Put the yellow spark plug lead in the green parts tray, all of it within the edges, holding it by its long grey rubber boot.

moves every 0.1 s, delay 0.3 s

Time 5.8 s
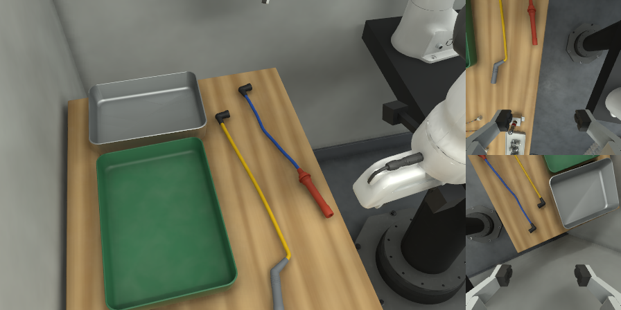C550 R504630464480594471403485516080e623542500 L561638346490598518594503535080e673542365

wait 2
L500501499499503500500
L499502498497506500500
L499503496495510500500
L499504495494514499500
L498506493493518498500
L496507492491523498500
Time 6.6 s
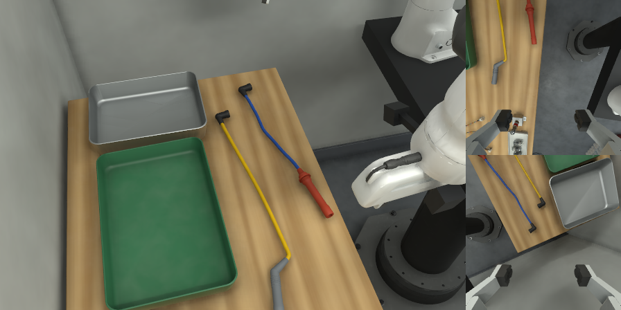C550 R504630465480594471403485516080e623542500 L561638345491599515596505526080e672542364

L496507491490527498500
L495507490489530498500e487497489
L493508490488533497500
L491509490487536495500
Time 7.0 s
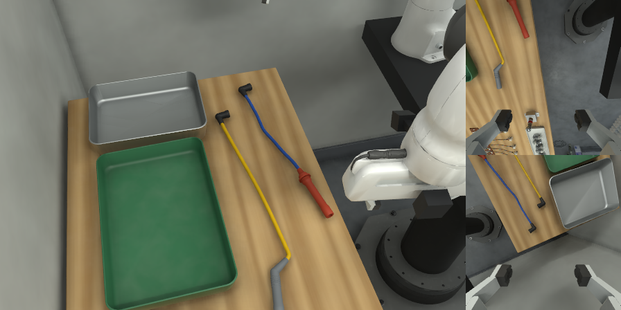C550 R504630464480594471403485516080e623542500 L560641342497600506600503497080e667541362

L489509490487539494500
L487510489487542493500
L485510490487545492500
L483510493487546491500
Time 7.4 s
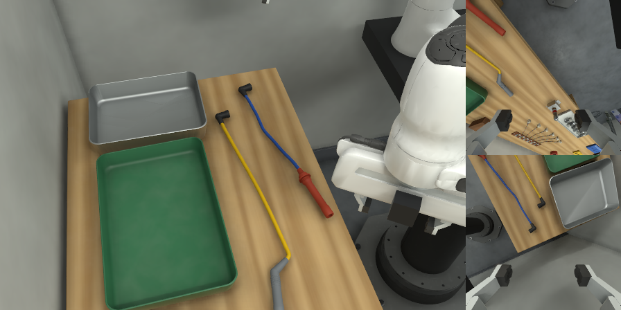C550 R504630465480594471403485516080e623542500 L556644338501599488584492446080e660540357

L482511495487547490500
L480511496487548488500
L479512498487549487500
L479513501486549487500
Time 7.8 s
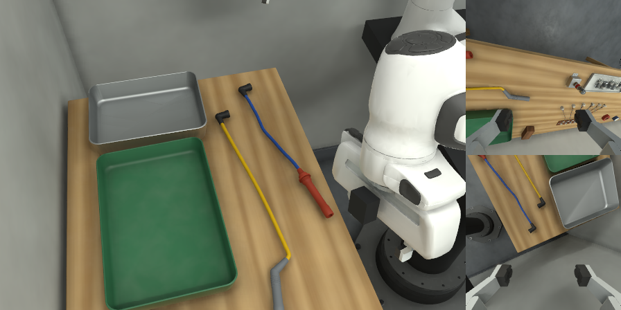C550 R504630464480594471403485516080e623542500 L549649334499595469528470409080e651540352

L479514504486548486500
L479514506486547486500
L480515507487545486500
L482514509487543486500
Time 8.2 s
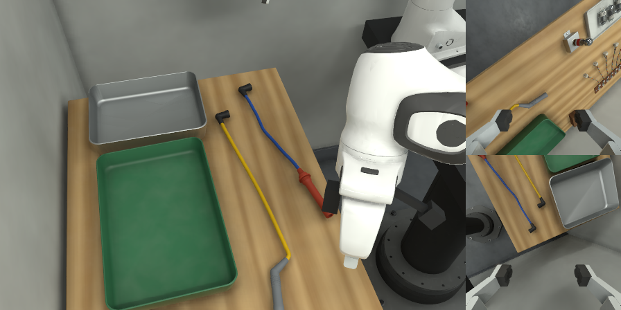C550 R504630464480594471403485516080e623542500 L540654334489588454452454425080e640541347

L483515511486541487500
L485515512486539488500
L487515512487536488500
L489514511488533489500
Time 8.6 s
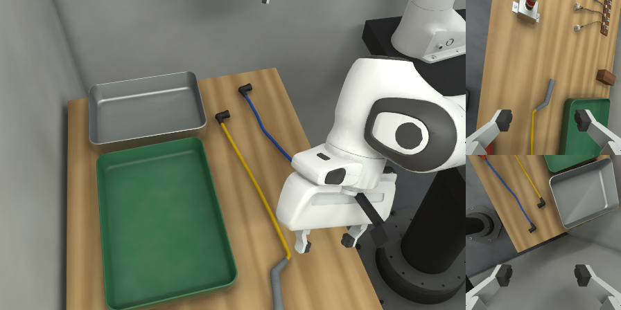C550 R504630465480594471403485516080e623542500 L532660337474582449409461485080e631544343

L491513511489529491500
L493512510491525492500
L494511509492522493500
L495508508493518495500
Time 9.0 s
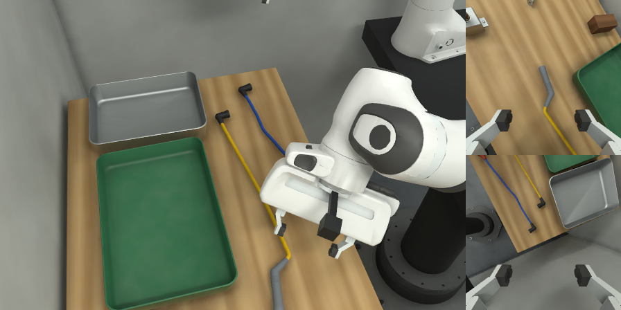C550 R504630464480594471403485516080e623542500 L526667342461577451411481541080e623547340

L497507507494514496500
L498505504496509497500
L499503502498505499500
hold
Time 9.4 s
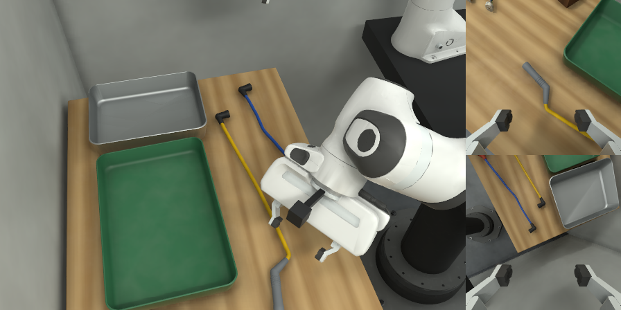C550 R504630465480594471403485516080e623542500 L523671346453576455429498571080e620549339

L500500500500500500500
hold
L500500500
L500501500500500500470
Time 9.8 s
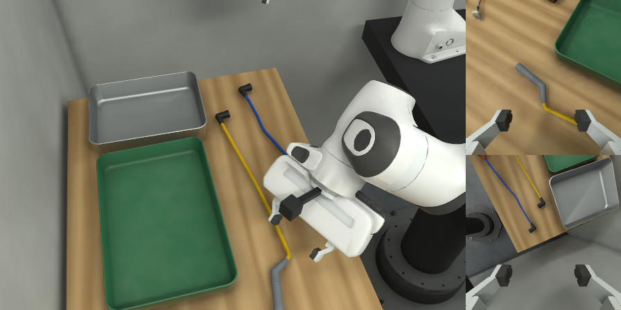C550 R504630465480594471403485516080e623542500 L523672347451575456433500574080e619550339

L496509496500498500500
L492518491500496500500
L490526488500495500500e477516494
L490529487500495500500
L492524491500497500500
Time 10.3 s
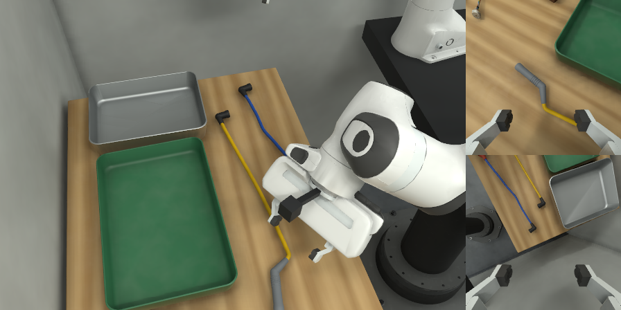C550 R504630464480594471403485516080e623542500 L521676345453575454430500572051e615552337

L495517494
L498507499
L500503500
hold
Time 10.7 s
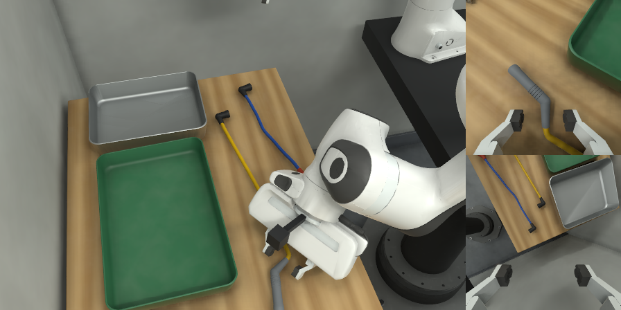C550 R504630464480594471403485516080e623542500 L518686340456576452427500568050e607559335

L500500500500500500460
L500500500500500500460
L500500500500500500460
hold
